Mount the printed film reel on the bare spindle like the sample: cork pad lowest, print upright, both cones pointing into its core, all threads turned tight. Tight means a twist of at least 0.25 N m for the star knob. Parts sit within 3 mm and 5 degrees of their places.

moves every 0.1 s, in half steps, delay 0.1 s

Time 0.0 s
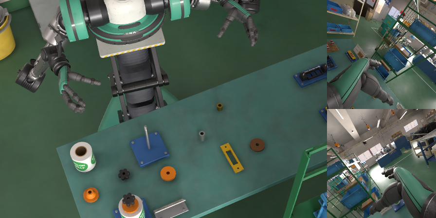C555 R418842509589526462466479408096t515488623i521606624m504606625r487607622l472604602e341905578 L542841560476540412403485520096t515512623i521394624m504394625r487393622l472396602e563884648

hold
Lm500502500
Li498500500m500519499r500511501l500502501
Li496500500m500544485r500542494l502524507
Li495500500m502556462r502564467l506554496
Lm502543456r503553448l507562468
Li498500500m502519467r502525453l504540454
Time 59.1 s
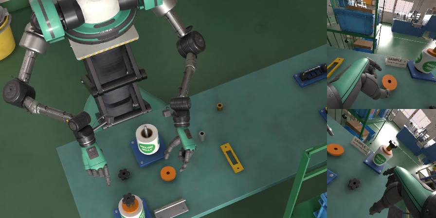C555 R418922480500600500541500409072t515487623i516606623m506544574r490540566l478539560e338892548 L481935491449570450430500571042t515492624i515414626m506456574r490460566l478461560e503912618

L479536480
L484532484e484498484
L492518491e493496490
L496504498
hold
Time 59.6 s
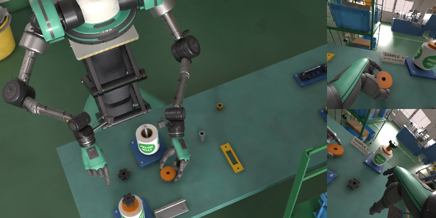C555 R418922479500600500541500409072t515487623i516606623m506544574r490540566l478539560e338892548 L477942487450571450429500571042t515492624i515414626m506456574r490460566l478461560e497912613

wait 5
L500500500t500499500
L500502500t500495500i500503500
hold
hold
L500500500t500497500i500504500
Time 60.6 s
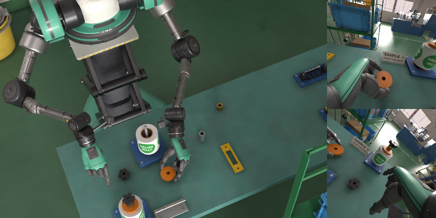C555 R418922479500600500541500409072t515487623i516606623m506544574r490540566l478539560e338892548 L476943487450571450429500571037t515488624i515417626m506456574r490460566l478461560e497912613

Lt500497500
Lt500497500i500504500
Lt500498500i501502500
Lt500493499i501507499m500500498r500500498l500499498
Lt500487498i501513498m500500497r500500497l501500497
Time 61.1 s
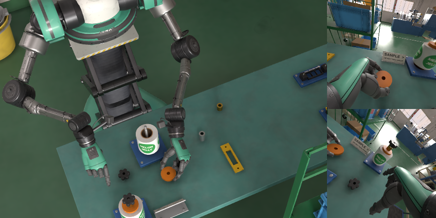C555 R418922479500600500541500409072t515487623i516606623m506544574r490540566l478539560e338892548 L477943487450571450429500571034t515487625i515419626m506456574r490460566l478461560e497912613

Lt501486498i501513498l501499497
Lt501484498i501515498m500500497r500500497l501499497
Lm500500497r500500497
Lm500500497l500500498
Lm500500497r500500497l500500498
L501496502
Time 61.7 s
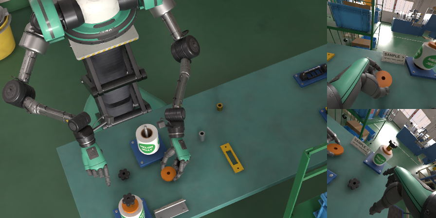C555 R418922479500600500541500409072t515487623i516606623m506544574r490540566l478539560e338892548 L477943487450571450429500571032t515486624i515421625m506456569r490460561l479460555e497912613

L499486503m500500497r500499497l500499498
L498470501
L498450501m500500497r500499498l500499498
L498430508500502500500
L497414521m500499498r500499498
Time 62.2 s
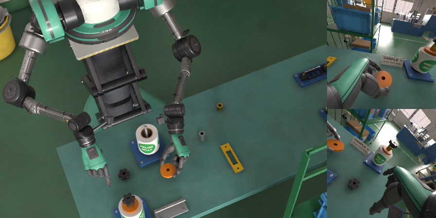C555 R418922479500600500541500409072t515487623i516606623m506544574r490540566l478539560e338892548 L476935487450570450429500571032t515486624i515421625m506456565r490459557l478459552e498911612

R499500503 L496402529500502500500
L494396533500504500500e531476503
L495396535e533472499
L495396535502504499500
L493398539500506500500
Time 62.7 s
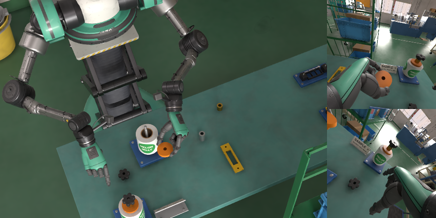C555 R418922480500600500541500409072t515487623i516606623m506544574r490540566l478539560e338892548 L475908495449571451431500572033t515486624i515421625m506455563r490458556l478459551e505906614

L493400546500506500500
R500498500 L491416562501506502500
L487442581501508502500
L485474595500508500500e533504552
L486500597500508500500
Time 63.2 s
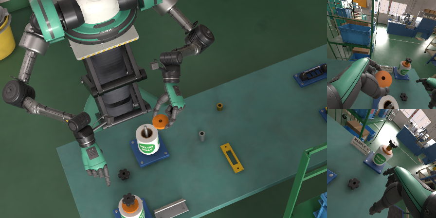C555 R418922479500600500541500409072t515487623i516606623m506544574r490540566l478539560e338892548 L473887512446570454435500576033t515486624i515421625m506455563r490458556l478459551e512902616

L488522578503508501500
L493538546503506501500
L496538519
L497522507
hold
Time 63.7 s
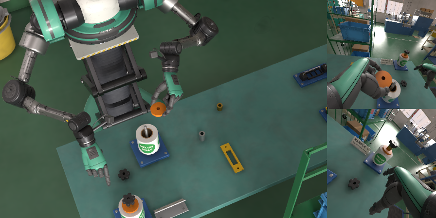C555 R418922480500600500541500409072t515487623i516606623m506544574r490540566l478539560e338892548 L471894527444571456438500578033t515485624i515421625m506455563r490458556l478459551e517906631

hold
hold
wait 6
L479504483
L458508466
L453510462
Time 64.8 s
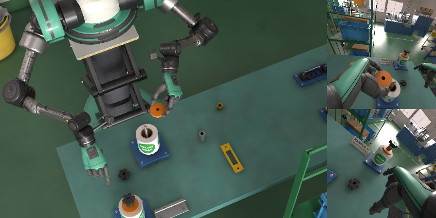C555 R418922480500600500541500409072t515487623i516606623m506544574r490540566l478539560e338892548 L469894526444571457438499579033t515485624i515421625m506455563r490458556l478459551e516907629

L459510468
L467512476
L476514482
L486508490
hold
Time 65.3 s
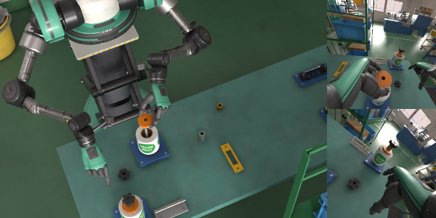C555 R418922480500600500541500409072t515487623i516606623m506544574r490540566l478539560e338892548 L459898518444571457438499579033t515485624i515421625m506455563r490458556l478459551e509909621

hold
L501500502
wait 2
L500500500
L500504500
L500508500
L500510500
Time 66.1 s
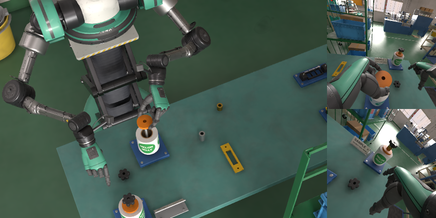C555 R418922480500600500541500409072t515487623i516606623m506544574r490540566l478539560e338892548 L458899517444571457438500579033t515485624i515421625m506455563r490458556l478459551e508909620

L500510500
L501510502
L501510502
L498510501
L498510501
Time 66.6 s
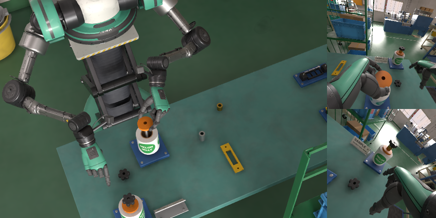C555 R418922480500600500541500409072t515487623i516606623m506544574r490540566l478539560e338892548 L458902517444571457438500579033t515485624i515421625m506455563r490458556l478459551e508910622

L500510500
L500510500
L500510500
L500510500e506498505
L500510500
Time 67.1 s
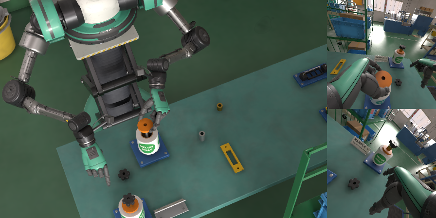C555 R418922480500600500541500409072t515487623i516606623m506544574r490540566l478539560e338892548 L458905517444571457438500579033t515485624i515421625m506455563r490458556l478459551e508911623

L501508502
L501506502
hold
hold
hold
L500514500
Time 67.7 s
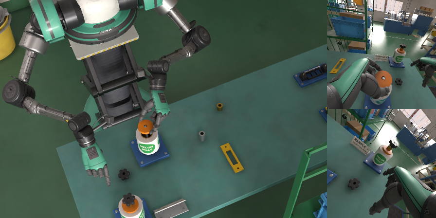C555 R418922480500600500541500409072t515487623i516606623m506544574r490540566l478539560e338892548 L458907517444571457438500579033t515486624i515421625m506455563r490458556l478459551e508911624

L500532500
L500538500
L500536500
L501530502
L501522502
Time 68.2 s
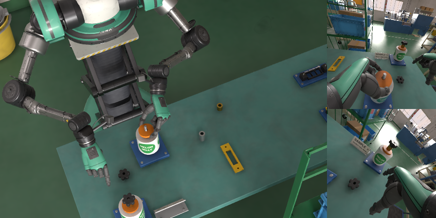C555 R418922480500600500541500409072t515487623i516606623m506544574r490540566l478539560e338892548 L458914517444571457438500579033t515486624i515421625m506455563r490458556l478459551e507913627

L500512500
hold
hold
hold
L500506500t500488499i501511499r500499500
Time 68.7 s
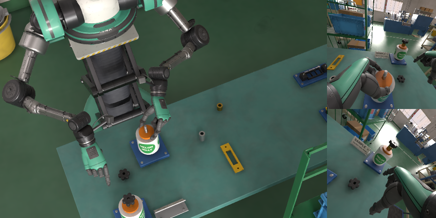C555 R418922480500600500541500409072t515487623i516606623m506544574r490540566l478539560e338892548 L458916517444570456438500579033t516486624i515421625m506455563r490458556l478459551e507914628

L500504500t500496500i500504500
Lt500501500i500499500r500501500
L499502498t500501500i500498500r500501500
Lt500501500i500498500
Lt500502500i500497500
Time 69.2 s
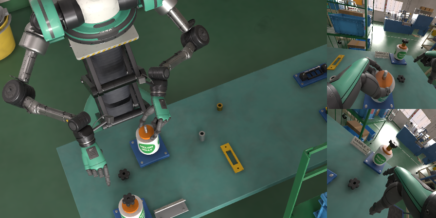C555 R418922480500600500541500409072t515487623i516606623m506544574r490540566l478539560e338892548 L458916517444571456438500579035t517488624i516420625m506455563r490458556l478459551e507914628

Lt499505500i499494500m500500502r500500501l500501501
Lt498506500i499493500m500501505r500502503l500501504
Li499493500m500500506r500501506l500501503
Lt497504500i499495500m500500506l501501506
L501498502t499500500i499500500m500500505r500500503
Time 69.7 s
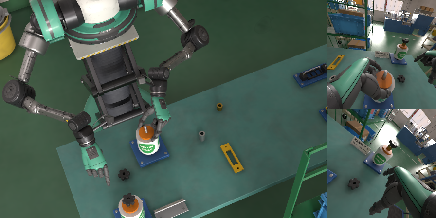C555 R418922480500600500541500409072t515487623i516606623m506544574r490540566l478539560e338892548 L458917517444571457438500579044t516493625i515412625m506456569r491460560l478460555e507914628

L508492509t499496500i500504500m500501505r500500504l501501504
L521484517t500490500i500510500m500501501r500500502l500500501
L539466532t501485499i502515499m500500497r499499498l500500497
L554456543t500502500i500498500m500500501r499500502l500500501
L569468555500494500500e549472558
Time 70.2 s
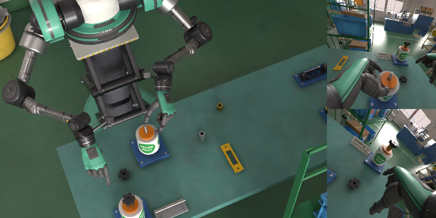C555 R418922479500600500541500409072t515487623i516606623m506544574r490540566l478539560e338892548 L464912522444571456438500579028t515483624i516424625m506456571r490459563l479461557e511913631

L577488564500488500500r500500502l500500502
L581510566502486499500r500500501l500500501
L583526565502482499500
L583536565502480499500
L580536564502480499500
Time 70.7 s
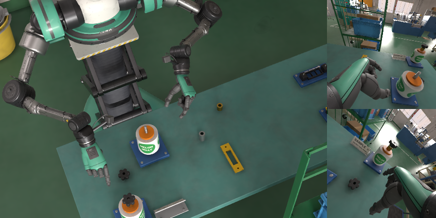C555 R418922480500600500541500409072t515487623i516606623m506544574r490540566l478539560e338892548 L486913539451571450428500570042t515492625i515414625m506456574r490460566l478461560e522906653

L580534564502480499500e521438595
L582534563502480499500
L579534563503482498500
L575534560503482498500e483476574
L576536562502482499500e459514571
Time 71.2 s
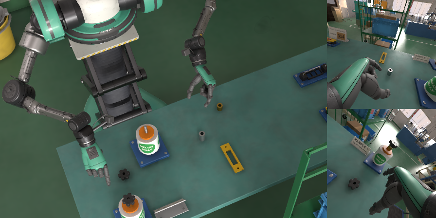C555 R418922480500600500541500409072t515487623i516606623m506544574r490540566l478539560e338892548 L508922556462573443417500556042t515492625i515414625m506456574r490460566l478461560e526889678

L581538566502480499500e449522571
L581536566503480498500e451516563
L576534562502480499500e454512550
L562530552502484499500
L546522536502488499500
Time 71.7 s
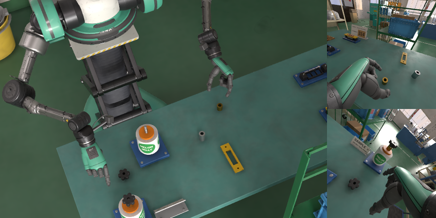C555 R418922480500600500541500409072t515487623i516606623m506544574r490540566l478539560e338892548 L530931572472574438409500541042t515492625i515414625m506456574r490460566l478461560e515892696

L525512519
L507504507
hold
hold
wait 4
L496506491t500498500i500502500
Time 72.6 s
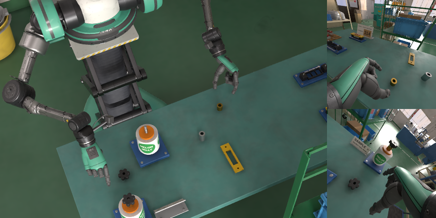C555 R418922480500600500541500409072t515487623i516606623m506544574r490540566l478539560e338892548 L534933575475574438407500537042t515492625i515414625m506456574r490460566l478461560e511893699

L493514478t500493500i500508500
L489520473t500489500i500512500
L488522472t500490500i500512500
L490522475t500491500i500505500
L491520480t500498500i500505500
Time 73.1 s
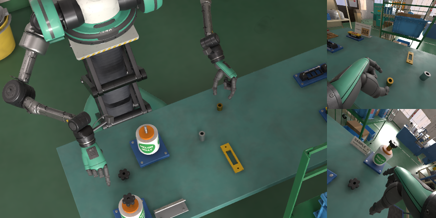C555 R418922480500600500541500409072t515487623i516606623m506544574r490540566l478539560e338892548 L532937570475574438407500537027t515483625i515425625m506456574r490460566l478461560e513896694

L492518484t500498500i500504500
L494516487i500502500
L497516488t501494499i501506499m500500499r500500499l501500499
L497518488t500498500i500501500m500500501r501500500l501500500e501510487
L495516489t500496499i500504499m500500499e501510487
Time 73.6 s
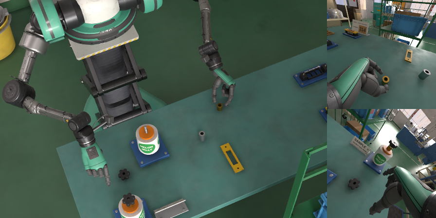C555 R418922480500600500541500409072t515487623i516606623m506544574r490540566l478539560e338892548 L530942565475574438407500537020t515478625i515430625m506456574r490460566l478461560e514901690

L494514492t499500500i499499500m500500501r500500501e499510491
Lt500499500
Lt500501500
L500498500
hold
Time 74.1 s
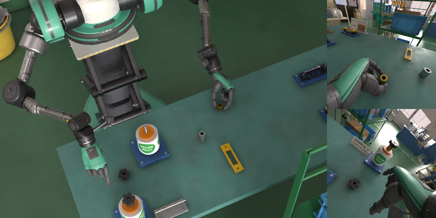C555 R418922480500600500541500409072t515487623i516606623m506544574r490540566l478539560e338892548 L530945564475574438407500537017t515476624i515431625m506457575r490460566l479461560e514902688

L500500500
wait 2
L500500500t500496500i500503500
L500502500i500504500
Lt500496500
Lt500496500i500504500
L500500500i500504500
Lt500497500i500504500
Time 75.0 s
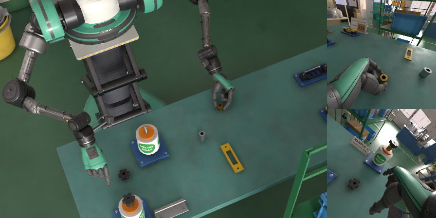C555 R418922480500600500541500409072t515487623i516606623m506544574r490540566l478539560e338892548 L530946564475574438407500537011t515471624i515435625m506457575r490460566l479461560e513903688

Lt500501500i500501500
Lt501495499i501505499m500500499r500500499l500500499
Lt501490497i502510497m500500497r500500497l500500497
Lt501486496i502513496
L498500501m500500497r500500497
Lt501487497i501513496m500500497r500500497l501499497
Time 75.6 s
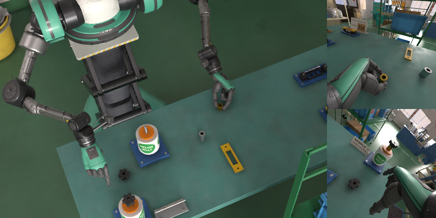C555 R418922480500600500541500409072t515487623i516606623m506544574r490540566l478539560e338892548 L530946564475574438407500537008t515469624i516437625m506457572r490460563l479461557e513903688

L500496500m500500497
L500488500i502513496m500500497r500500497
L499472498t502487496m500500497r500500497l500500498
L496454498
L483442490500504500500m500500497r500499497l500500498
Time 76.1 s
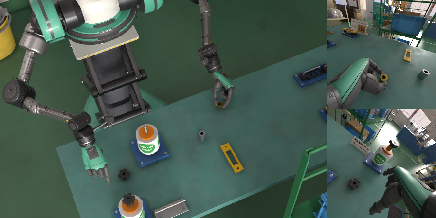C555 R418922480500600500541500409072t515487623i516606623m506544574r490540566l478539560e338892548 L529942563475574438407500537008t515469624i516437625m506456568r490460559l479460554e514902688

L460442474500510500500e527478479
L441444460500514500500m500500497l500499498e531484464
L430448453500518500500
L424450452500520500500m500499498r499499499
L425450450500520500500
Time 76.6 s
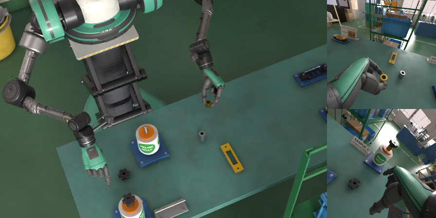C555 R418922480500600500541500409072t515487623i516606623m506544574r490540566l478539560e338892548 L515927555468574441412500548008t515469624i516437625m506456564r490459557l478459551e521898681

L425450450500520500500
L423450451500520500500r500498499l500499500
L423450451500520500500
L426450451500520500500
L426450451499520503500
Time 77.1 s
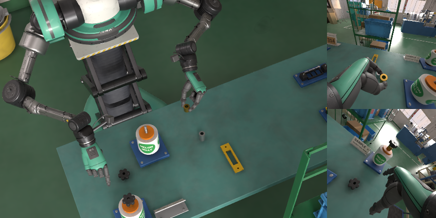C555 R418922480500600500541500409072t515487623i516606623m506544574r490540566l478539560e338892548 L494914541458575448422500563008t515469624i516437625m506455563r490457556l478458551e522905661

L425448450499518503500
L425450450500518500500
L428452455500518500500
L437458461498516501500
L453466469498512501500e486490444
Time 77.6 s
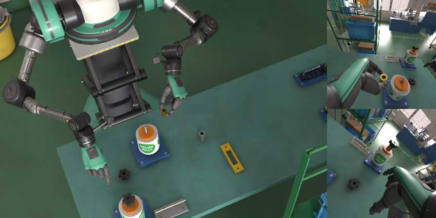C555 R418922479500600500541500409072t515487623i516606623m506544574r490540566l478539560e338892548 L474901528449574457434499576008t515469624i516437625m506455563r490457556l478458551e517908636

L469478480500508500500
L487490492500504500500
hold
hold
hold
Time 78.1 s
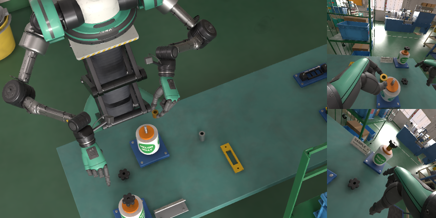C555 R418922480500600500541500409072t515487623i516606623m506544574r490540566l478539560e338892548 L468897525447574459439500579008t515469624i516437625m506455563r490457556l478458551e515907627

hold
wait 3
L496500498
L482504488
L467506476
L464508471
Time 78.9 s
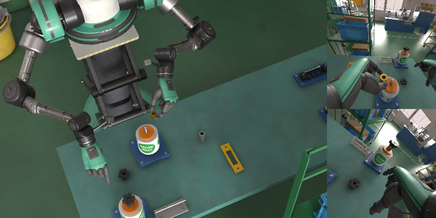C555 R418922480500600500541500409072t515487623i516606623m506544574r490540566l478539560e338892548 L466898523447574459438500579008t515469624i516437625m506455563r490457556l478458551e514907626

L466510475
L475512481
L481512486
L488508493
hold
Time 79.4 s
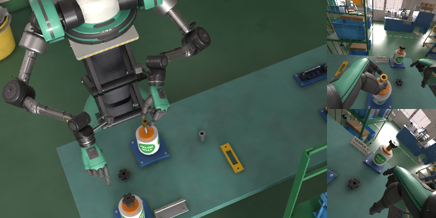C555 R418922480500600500541500409072t515487623i516606623m506544574r490540566l478539560e338892548 L458901517447574459439500579008t515469624i516437625m506455563r490457556l478458551e508909620

hold
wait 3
L500502500
L500506500
L500510500
L500510500
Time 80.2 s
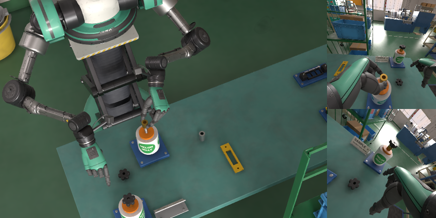C555 R418922480500600500541500409072t515487623i516606623m506544574r490540566l478539560e338892548 L458902517447574459438500579008t515469624i516437625m506455563r490457556l478458551e508909620

L500510500
L500510500
L501510502
L501510502
L500510500
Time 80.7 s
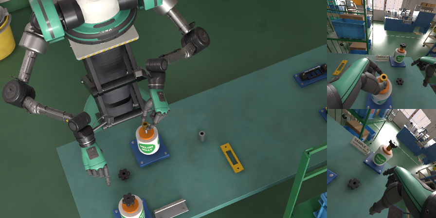C555 R418922480500600500541500409072t515487623i516606623m506544574r490540566l478539560e338892548 L458905517447574459438500579008t515469624i516437625m506455563r490457556l478458551e507910621

L500510500
L498510501
L498510501
L500510500
L500510500
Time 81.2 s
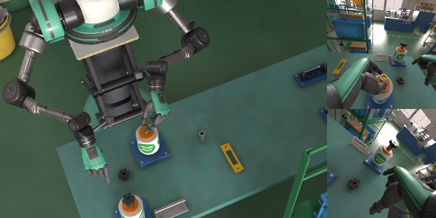C555 R418922480500600500541500409072t515487623i516606623m506544574r490540566l478539560e338892548 L458908517447574459438500579008t515469624i516437625m506455563r490457556l478458551e507911623

L500512500
L500510500
L501510502
L501510502e505500504
L500510500e505500504
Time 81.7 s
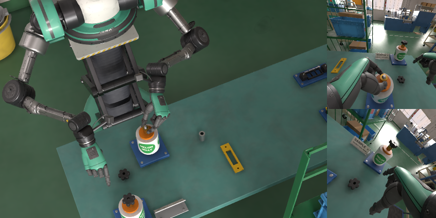C555 R418922480500600500541500409072t515487623i516606623m506544574r490540566l478539560e338892548 L458911517447574459439500579008t515469624i516437625m506455563r490457556l478458551e507912624

L500510500
L500508500
hold
hold
hold
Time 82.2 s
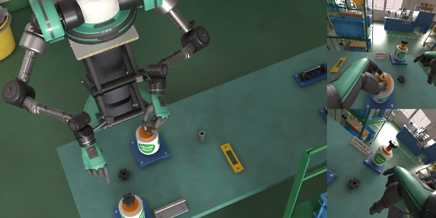C555 R418922480500600500541500409072t515487623i516606623m506544574r490540566l478539560e338892548 L458913517447574458439500579008t516469624i516437625m506455563r490457556l478458551e507912625

L500504500t501490497i501511497
Lt500496499i500504499
L500502500t500501500i500499500
Lt500501500i500499500
Lt500502500i501498500
Lt500502500i500498500
Lt500504500i500496500
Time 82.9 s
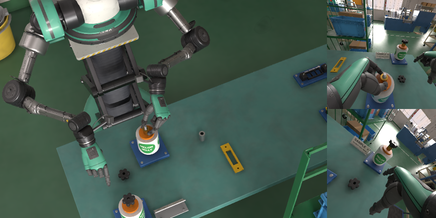C555 R418922480500600500541500409072t515487623i516606623m506544574r490540566l478539560e338892548 L458913517447574459438500579011t516472624i516436625m506455563r490457556l478458551e507912625

Lt500503500m500500501
Li500497500m500501505r500500503l500500503
Lt499501500m500500506r500501504l501502505
Lt499501500i499499500m500500506r500503507l500501503
R511506505500496500500t500510502i499489502 L503496505m500500506r500502504l501502505
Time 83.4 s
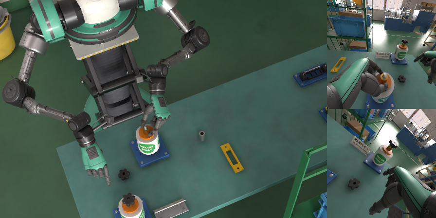C555 R418922480500600500541500409072t515487623i516606623m506544574r490540566l478539560e338892548 L458913517447574459438500579016t516475624i516431625m506456567r490457558l478459554e507912625

R532520515500492500500t500516502i499483502 L512490511m500501504
R552532523500490500500t500516501i500483501 L526480521m500501503r500500502
R560536527500488500500t500511500i500488500 L540464531m500500502r500500502l500500502
R556532525500488500500t500510500i500490500 L554456541500498500500r500500502
R542526520500490500500t500506500i500494500 L569458548500492500500r500500502
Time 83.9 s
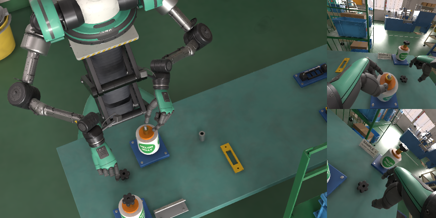C555 R428928484500600500547500412046t515504625i515587625m506544574r490540566l478539560e343895548 L463909521447574459438500579017t515476624i515430625m507457573r490459564l479461559e511911628

R528516513t500506500i500496500e513502498 L580470547500486500500e542474558
R512506507 L586486545500482500500
Rt500499500i500498500 L591494545500478500500r500501501
Rt500506500i501491500m500500499r500500499l501500499 L592500544500476500500
R500500500500498500500t500502500i500499500m500499500r500500501l501500500 L593500541500476500500
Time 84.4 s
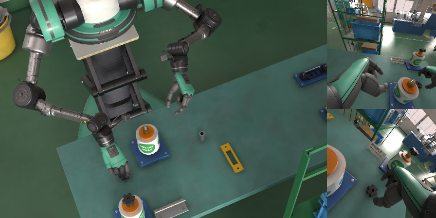C555 R434932487500600500551500414035t515511625i515581625m506544574r490540566l478539560e347896547 L486902533453574452428500569017t515476624i515430625m507457574r490459566l478461559e521905644

Rt500507499i500494499m500500499r500500499l501500499 L591500542500476500500
Rt500499500i500505500m500500501r500500501l500499500 L590500543502476499500e521464566
L587498540502478499500
L577498535500480500500
L557498527500484500500
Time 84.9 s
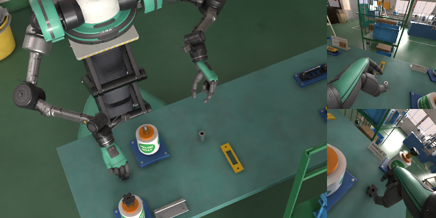C555 R434932487500600500552500415031t515515624i515579625m506544574r490540566l479539560e347896547 L511902544465574443414500552017t515476624i515430625m507457574r490460566l478461559e527897663

Rl500501500 L537500519500490500500
L517500508
hold
hold
hold
